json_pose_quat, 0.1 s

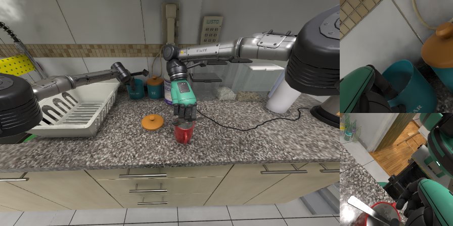R 464 -71 1024, 0 0 -100, -96 -26 0, 7, tips 17 31 106, 18 63 108, 6 43 74, -10 40 66, -22 39 59. L 788 205 982, 29 5 -95, -94 -18 -30, 0, tips 17 -38 124, 17 -51 126, 6 -45 63, -10 -43 56, -22 -42 51. Camera 145 -2 1307, 77 -2 -63, -3 -100 0
{"right": {"position": [0.464, -0.071, 1.024], "rotation": [0.001, -0.795, 0.607, 0.002], "gripper": 0.007, "thumb": [0.017, 0.031, 0.106], "index": [0.018, 0.063, 0.108], "middle": [0.006, 0.043, 0.074], "ring": [-0.010, 0.040, 0.066], "little": [-0.022, 0.039, 0.059]}, "left": {"position": [0.788, 0.205, 0.982], "rotation": [0.114, -0.761, 0.630, -0.099], "gripper": 0.000, "thumb": [0.017, -0.038, 0.124], "index": [0.017, -0.051, 0.126], "middle": [0.006, -0.045, 0.063], "ring": [-0.010, -0.043, 0.056], "little": [-0.022, -0.042, 0.051]}}

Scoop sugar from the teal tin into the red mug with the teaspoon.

{"right": {"position": [0.464, -0.070, 1.046], "rotation": [0.000, -0.794, 0.607, -0.003], "index": [0.018, 0.062, 0.108], "little": [-0.021, 0.039, 0.059]}, "left": {"position": [0.788, 0.205, 0.983], "rotation": [0.115, -0.761, 0.630, -0.101], "thumb": [0.020, -0.051, 0.119], "index": [0.019, -0.042, 0.122], "ring": [-0.010, -0.044, 0.056], "little": [-0.021, -0.041, 0.051]}}
